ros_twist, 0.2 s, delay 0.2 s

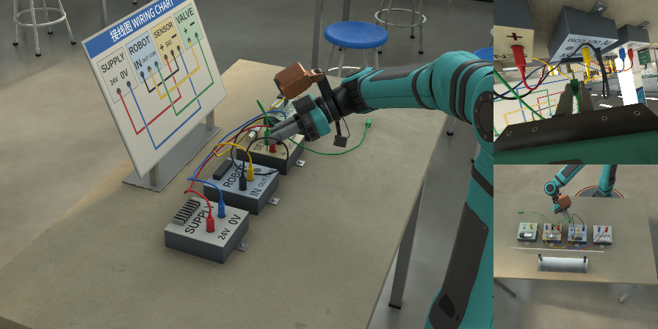R 532 -239 129, 72 56 -42, -61 79 0, 12. Camera 40 865 835, 38 -75 -54, -89 -45 1

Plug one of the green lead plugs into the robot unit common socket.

twist: {linear: {x: 0.002, y: 0.001, z: 0.003}, angular: {x: 0.00, y: 0.00, z: 0.00}}
gripper: {position: 0.000}
